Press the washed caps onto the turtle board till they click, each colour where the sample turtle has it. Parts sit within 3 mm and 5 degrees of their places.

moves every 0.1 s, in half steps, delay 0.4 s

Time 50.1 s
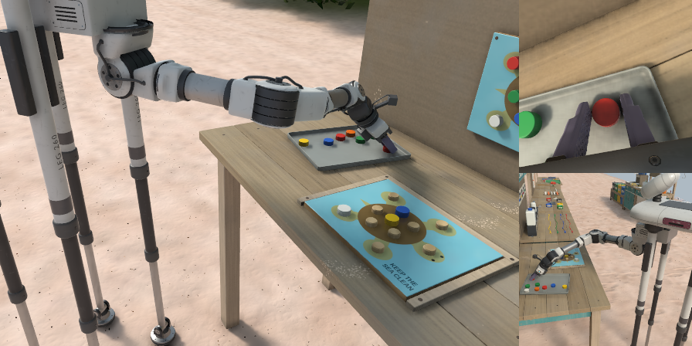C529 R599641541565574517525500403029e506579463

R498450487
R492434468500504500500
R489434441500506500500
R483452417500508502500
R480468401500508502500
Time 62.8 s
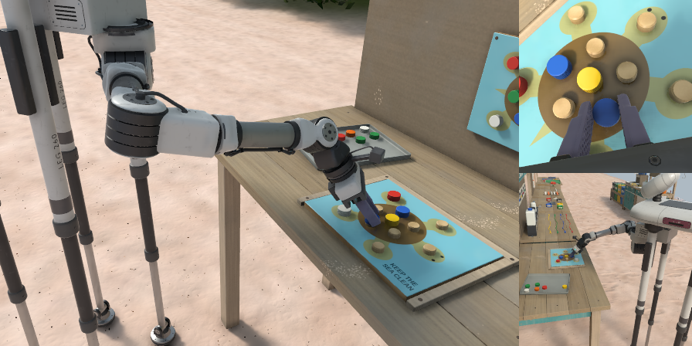C529 R563638442560579490483500401029e449571410

hold
hold
hold
R502512500
R500500500
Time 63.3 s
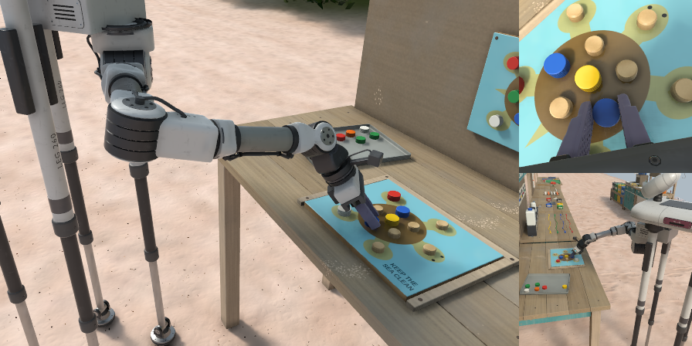C529 R563639442562578490483500401029e449573410

R500496500
hold
hold
hold
hold
R500496500500500500510
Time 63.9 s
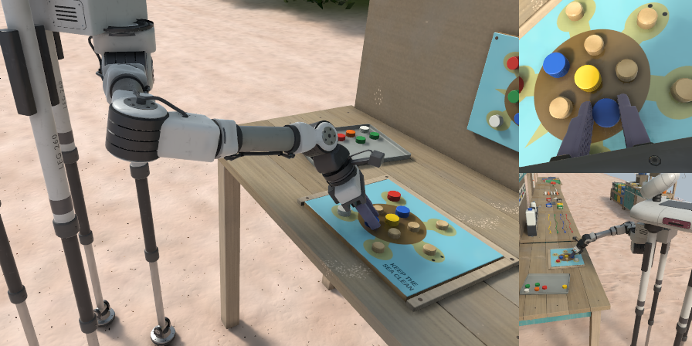C529 R563639442560579490483500401029e449572410

R500496500500500500507
hold
R498498502
hold
hold
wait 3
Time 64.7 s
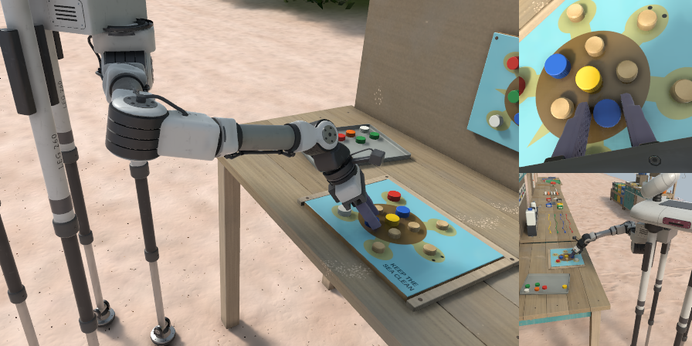C529 R563638442560579490483500401036e449572410

R500480500
R499460508
R489446537500496500500
R479450569500490500506
R472460594500486500500
R470474608500484500500
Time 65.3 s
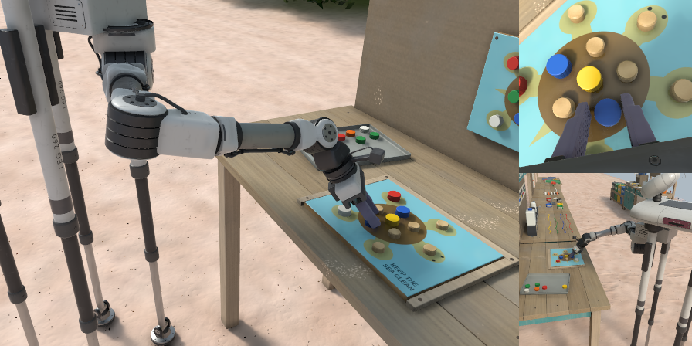C529 R563636442560579490483500401036e449571410

R468484614500482500500
R468492614500480502500
R468496614500478502500e536492515
R467498614500478500500e541492520
R466500616502476500500
